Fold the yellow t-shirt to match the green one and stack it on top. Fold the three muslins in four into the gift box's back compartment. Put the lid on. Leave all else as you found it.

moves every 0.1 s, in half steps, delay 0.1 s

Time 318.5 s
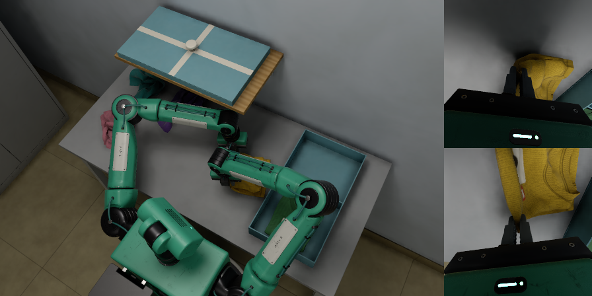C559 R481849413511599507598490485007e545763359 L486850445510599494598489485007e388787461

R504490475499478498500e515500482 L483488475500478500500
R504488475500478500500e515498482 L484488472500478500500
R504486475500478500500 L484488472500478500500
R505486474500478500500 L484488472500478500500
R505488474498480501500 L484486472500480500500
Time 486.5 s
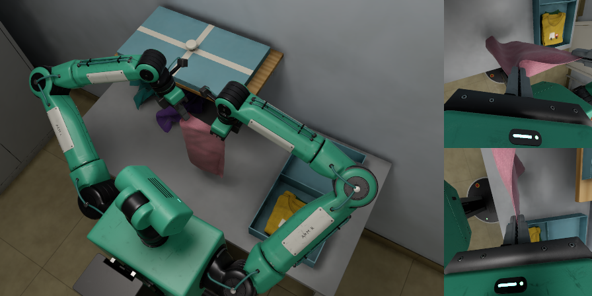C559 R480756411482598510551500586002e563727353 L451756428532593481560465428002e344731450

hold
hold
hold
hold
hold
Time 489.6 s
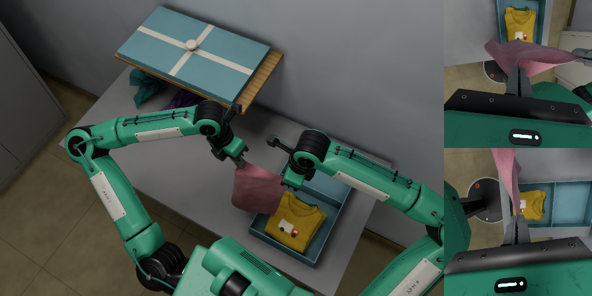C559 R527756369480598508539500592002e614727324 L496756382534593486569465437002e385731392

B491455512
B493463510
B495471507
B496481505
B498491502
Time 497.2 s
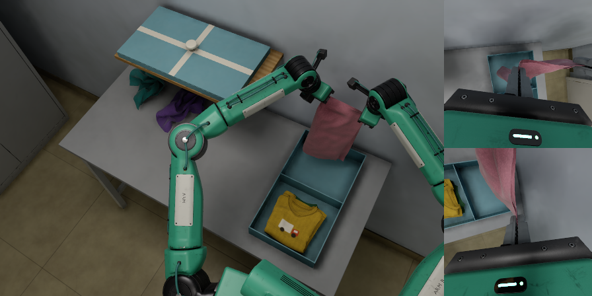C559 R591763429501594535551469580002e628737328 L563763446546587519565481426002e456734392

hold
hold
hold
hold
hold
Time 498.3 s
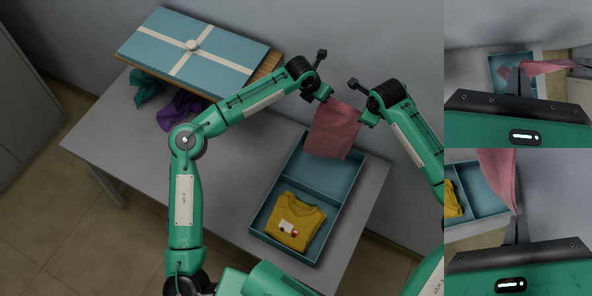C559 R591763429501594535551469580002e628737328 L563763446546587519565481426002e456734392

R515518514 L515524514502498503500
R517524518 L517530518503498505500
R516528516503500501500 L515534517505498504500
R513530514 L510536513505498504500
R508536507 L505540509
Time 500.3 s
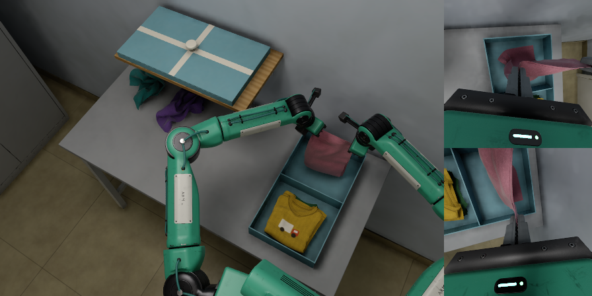C559 R588800421497596529552477583002e638753325 L559802438540590517567484427002e449747397

R482532469495500503500 L482530469498500504500
R482532469495500503500e507510496 L482532469496500505500
R482532469495498503500 L484532468495502503500
R482532469495498503500 L482532469495502503500
R482534469495500503500 L483534471495500503500
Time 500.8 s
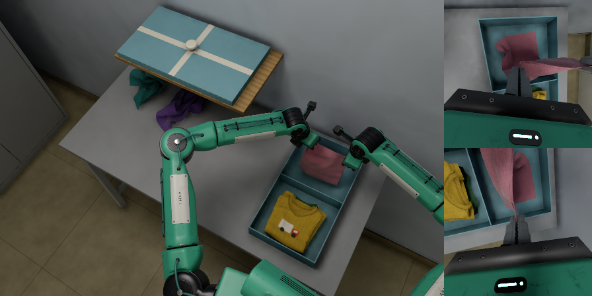C559 R584809413494597524552482584002e641756324 L555811430537592513566483427002e445748397

R485532470495500503500 L483534471495500503500
R483532471495500503500 L483534471493500504500
R483532471495500503500 L483534471493502504500e497510502
R484532472495500503500 L484532472495502503500
R485530474 L485528474496500505500
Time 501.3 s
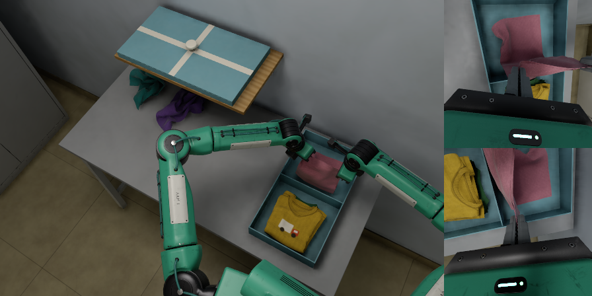C559 R579819405491598520552488584002e643761323 L550821423534594507567481428002e441752397

R488524479497500502500 L488524479
R493518483497498502500 L491518484498500501500
R497508490 L495508491
hold
hold
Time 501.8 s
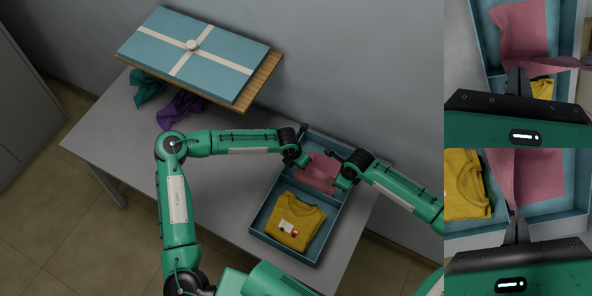C559 R576825401489598517552491585002e644764322 L547827418533594505567481428002e440754397

hold
R499498498
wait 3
R502502503 L503500505
R505506513498500501500e492502510 L506504515501500502500
R510512522497500502500 L510510524500502504500
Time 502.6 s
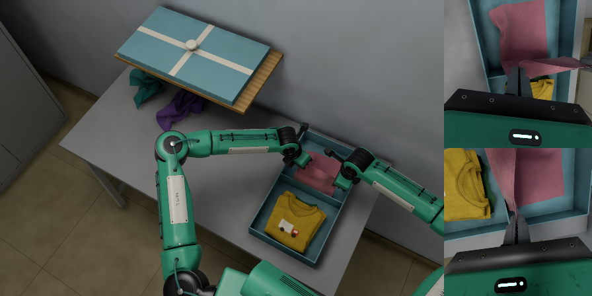C559 R577825402489598517552491585002e644765323 L548827419533594505567481428002e440754398

R513514527497500502500 L514514531
R513518530497500502500 L517516534502498503500
R514518531497500502500 L517518534e538512506
R515520530497500502500 L517518537504496502500
R515522530497500502500 L516520535503492501500
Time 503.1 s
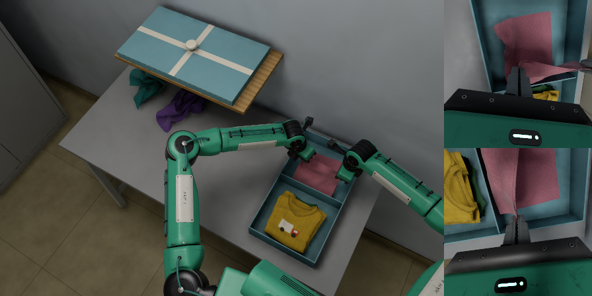C559 R581830410487598513552496585002e641767326 L552832428529595506568484428002e447757399

R516524532497500502500 L516522535501492502500
R516524532497500502500 L517522534501492502500
R514526529 L516524532501492502500
R514526529498500501500 L515524530503492501500e538518501
R513528527497500499500 L515526530502492499500
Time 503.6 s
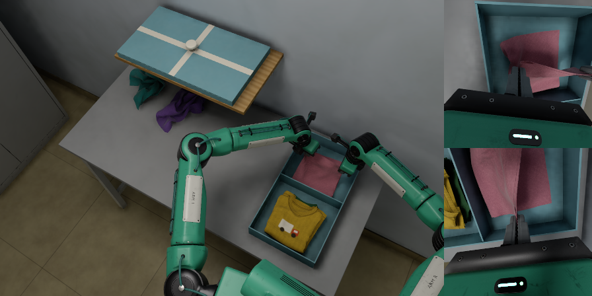C559 R585837419485598509552500586002e636773331 L557839438527596509573485433002e456762400

R513530527498500497500e470516524 L515528530502492499500
R512532528500500496500e468512525 L512532528502492499500
R511534523500500496500 L511532526502494499500
R509536520 L511532523500494500500
R510538517498500497500 L512532521500494500500
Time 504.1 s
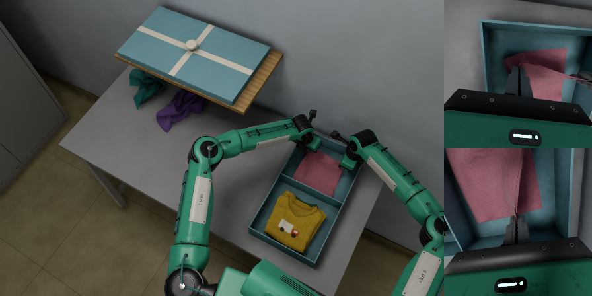C559 R589847426488599507551500586002e630777336 L561847446527596511577485438002e464768400

R509538516498500497500 L510532517500494500500
R508536514498500497500 L508530514
R503528510 L504522511500498500500
R502518503501500497500 L503516505500498500500
R500508500
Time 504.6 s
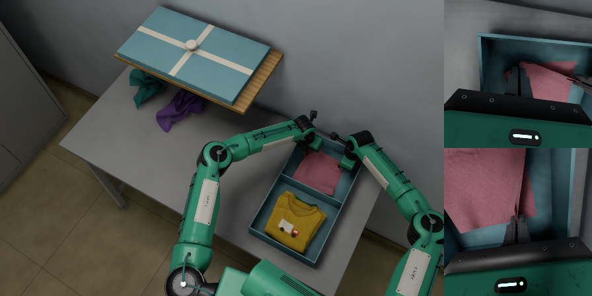C559 R591856431490599505551500586002e624783340 L563856451527596511579485441002e470776399

hold
R499498498
L499498498
R499498498500500500514 L499498498500500500514
hold
L499498498
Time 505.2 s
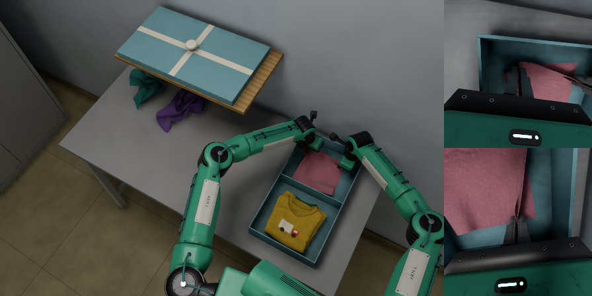C559 R591857431491599506551500586010e623784340 L564856451527596511580485441014e471777399

hold
hold
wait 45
R501498497500500500514 L499498498500500500514
hold
hold
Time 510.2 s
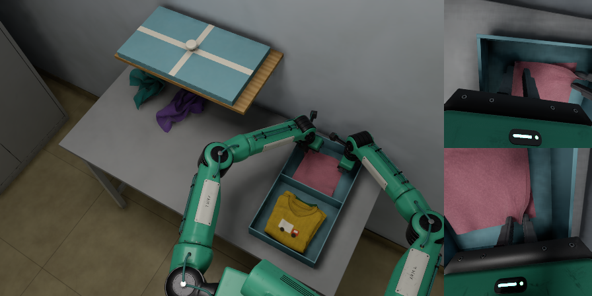C559 R591857431491599506551500586028e623784340 L564856451527596511580485441028e471777399

hold
R499498498500500500510 L498498497502500499506
R500498500 L496498498e507500500
R502496503 L494496501
R503490505 L494490501500500500500
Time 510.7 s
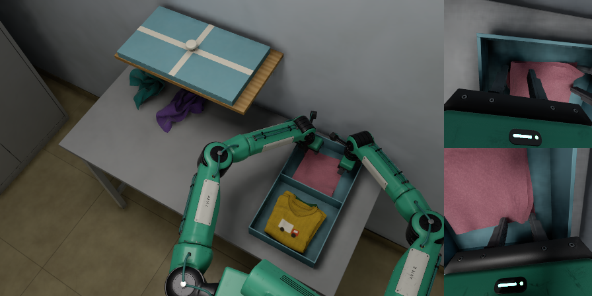C559 R591857431491599506551500586040e623784340 L563856451527596512580485441036e471776399

R504484507 L494484501
R503472505 L496470500
R503458501500500500503 L496458498
R501444497 L496444493
R496434493e501464502 L496434489e493468500
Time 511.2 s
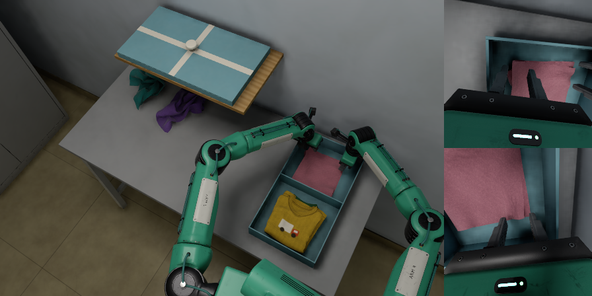C559 R592851433491599505551500586043e622782341 L562851452527596512580485441036e469773400

R492428486 L491428484e487456498
R489430477 L487430478
R484444472 L484442472
R484460472 L484460472
R490478483 L490480483
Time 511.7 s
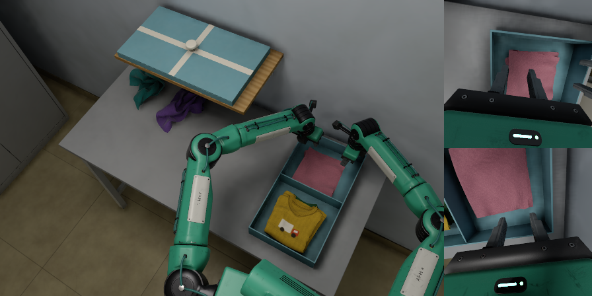C559 R590834429491599506551500586043e627772338 L560834448527596512580485441036e462762399

hold
hold
hold
R491492484502502499500 L489492481500494500500
R482484469 L476486463498488501500
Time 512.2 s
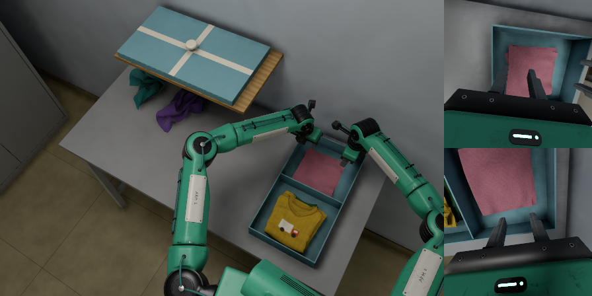C559 R589832427491599505551500586043e628770337 L558831446527596512580485441036e460760399

R471476454503504501500 L463478448498484501500e462466494
R465472444504506502500 L452474438498478501503e451460492
R463470441506506503500e529478474 L446474432497474502500e449458488
R463470441505508501500 L446476432497474502500
R465474444504508502500 L450480439498474504500
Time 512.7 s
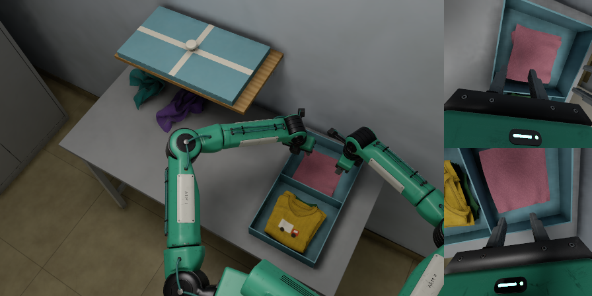C559 R581826415490599510555497583043e635766331 L548826432524596514589484456039e448750397

R467478452505506504500 L453488447498474504500
R471482459506506506500 L455494455497470499500e465476488
R472484463506504506500 L458494460497468495503
R474486467507504508500 L459494466499468494500
R474488471507504508500 L459496469499468494500
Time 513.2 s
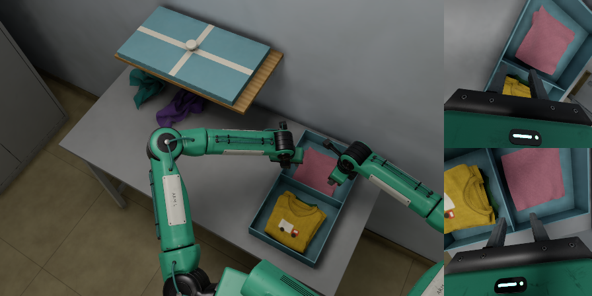C559 R573821403487598516560495580043e641762325 L536823419520596518597483482042e436742393

R475488473507504508500 L458496471499468494500
R473488474507504508500e507496492 L455498475500466496500
R474488476507504508500e507496492 L456496480500466496500
R475490477505504509500e508498490 L458496480499468494500
R476490479505504509500e506504494 L458498483499468494500
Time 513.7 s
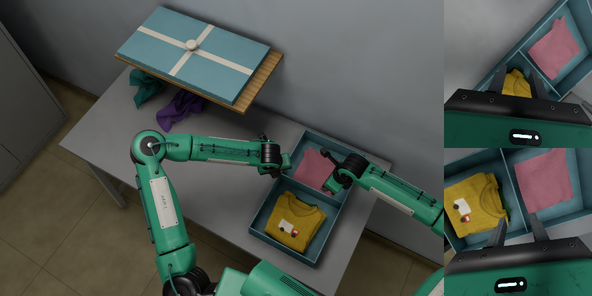C559 R566818396482596523564494577043e644762321 L524823412519595524597477512042e425740390

R477490481507504508500e506504494 L456498484499468494500
R476490482507504508500 L457498486499466494500
R477492481507504508500 L458498488500468496500e471498487
R477492481507504508500 L458498488500468496500e473498486
R477492481507504508500 L461498488499468494500e471502487
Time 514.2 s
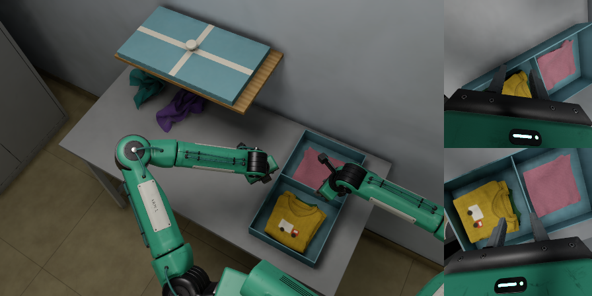C559 R559816392476592529567494574043e646762319 L512822408517594528587472541042e415739386

R477492481507504508500 L461498488499466494500
R478494478507504508500 L462498490499466494503
R478496478507504508500 L463498492499468494500e467522491
R478496478507504508500 L464498491498468492500e463534492
R478494478504504507500 L464500491498468492500e464532491
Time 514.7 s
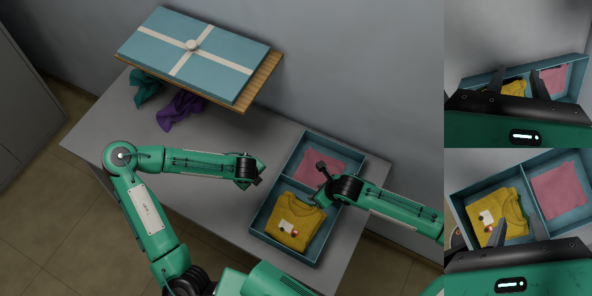C559 R553815387471588536570494571043e648762318 L502822406514594532568468566045e406741382

R480494477504502507500 L465500492499468491500e467520487
R480494477506502506500 L465498492499468491500
R481496476504504507500 L465498492499468491500
R480496477504504507500 L468498493498470489500
R481496479505502509500 L466500494497470490500
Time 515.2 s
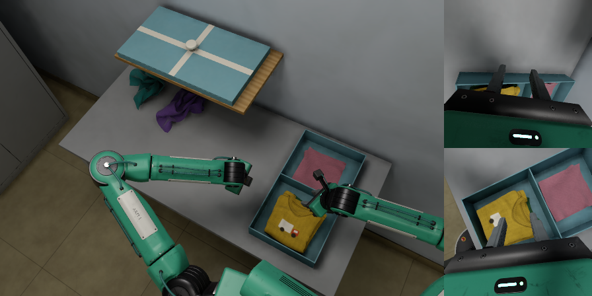C559 R547814381466585541573496568043e648763317 L492822404512593534542464583045e396747378

R480494477505502509500 L466500494498468492500
R481494479506504506500 L466500494499468491500
R481496479506504506500e499502503 L469500495498468489500
R480496477504502507500e497500502 L468500498498468489500
R482496478504502507500 L469500499498468492500e478508483
